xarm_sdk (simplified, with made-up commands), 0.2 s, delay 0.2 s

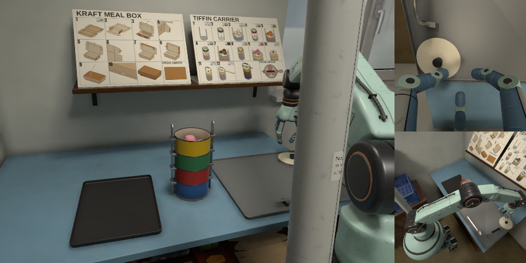R 592 -261 111, 1 0 -100, 51 86 1, 44, tips 0 -30 147, 26 15 147, -26 15 147. Base. Camera -277 431 545, 88 -31 -37, -32 -95 3
arm.set_servo_cartesian([591.7, -261.0, 110.8, 179.6, 0.5, 149.4])
arm.set_gripper_position(262)
arm.move_thumb(0.0, -30.0, 146.6)
arm.move_index(25.6, 14.5, 146.5)
arm.move_middle(-26.2, 15.2, 146.7)
base.move(0.0, 0.0, 0.0)

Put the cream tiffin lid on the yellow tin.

arm.set_servo_cartesian([589.4, -316.9, 86.4, 179.9, 0.0, 149.4])
arm.set_gripper_position(263)
arm.move_thumb(0.0, -30.1, 146.2)
arm.move_index(26.0, 14.6, 146.8)
arm.move_middle(-25.9, 14.8, 146.9)
base.move(0.0, -0.1, 0.0)
